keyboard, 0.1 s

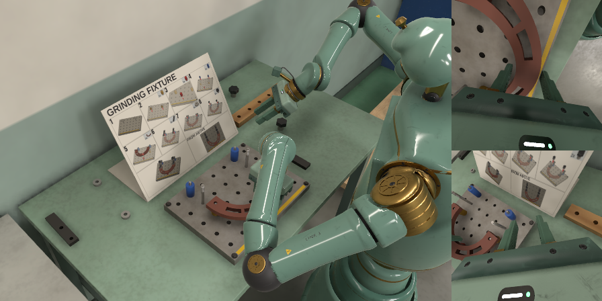R 132 806 991, -72 69 -4, -5 0 100, 37. L 143 893 718, -2 100 1, 75 3 -66, 55. Base. Camera 960, 2 70 72, 100 -3 0

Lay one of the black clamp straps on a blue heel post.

L> r8
